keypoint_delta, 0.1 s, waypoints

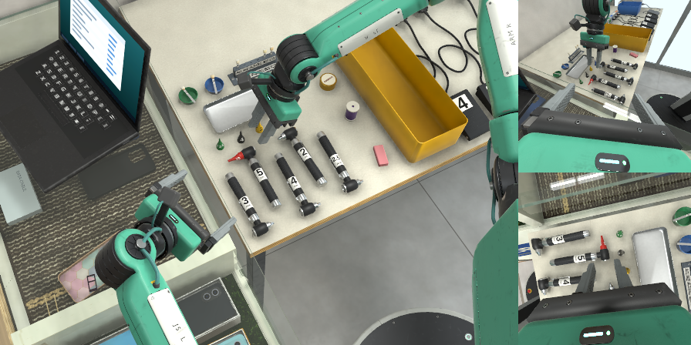R 7 1053 680, -36 92 -18, -44 0 90, 36. L -89 921 450, 49 51 71, 72 22 -65, 110. Camera 1137, 1 88 48, 100 -1 0

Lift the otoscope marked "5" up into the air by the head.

R501506500498500503502500495 L501500502499500500499499500
